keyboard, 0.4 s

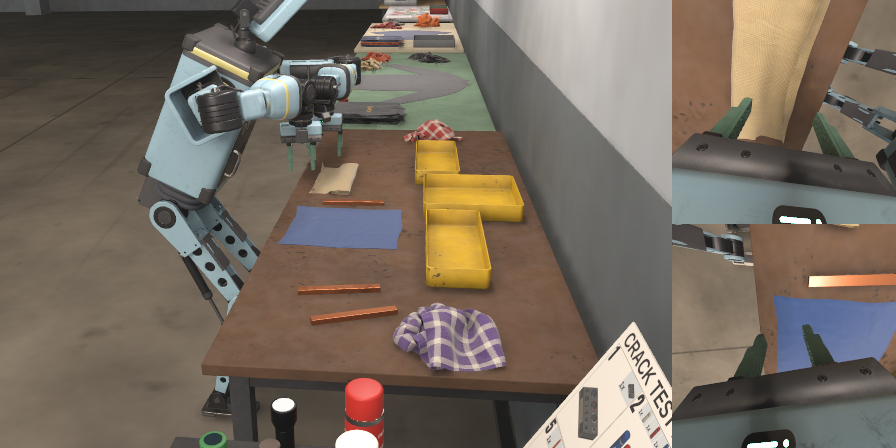R -104 567 1880, 0 100 0, 99 0 12, 50. L -45 609 2170, 0 100 1, -99 0 12, 85. Base. Camera 701, -1 37 93, 100 1 0

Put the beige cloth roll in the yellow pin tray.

R> a1 r5 s17 q2 L> d3 r1 s9
